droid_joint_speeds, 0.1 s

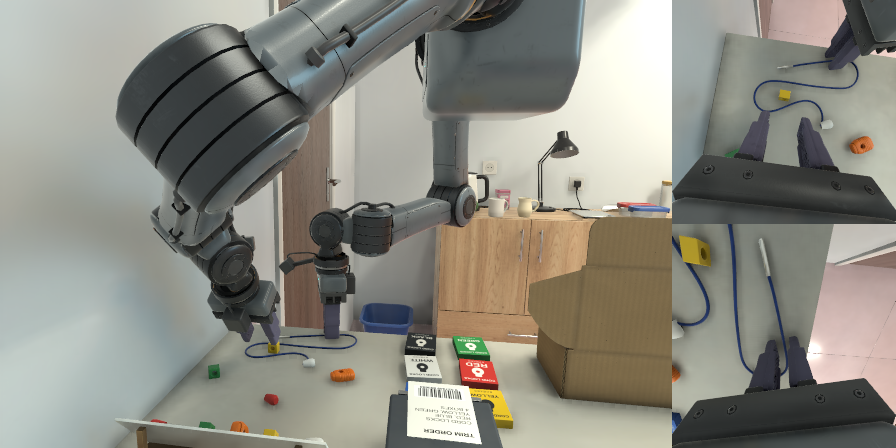R joints -8 14 -54 107 64 -93 156, 253 -84 14, 0 0 -100, 27 -96 0, 16. L joints 45 44 -85 103 -43 -8 -144, 349 61 63, -5 -58 -81, -100 8 0, 39. Torso joints 536. Base. Camera 104 740 380, 17 -97 -18, -99 -17 0

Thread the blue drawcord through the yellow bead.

[0.10, -0.08, 0.04, -0.10, -0.04, -0.05, -0.02, 0.83, 0.00, 0.00, 0.00, 0.00, 0.00, 0.00, 0.00, 0.59, 0.000, 0.000, 0.000, 0.00]
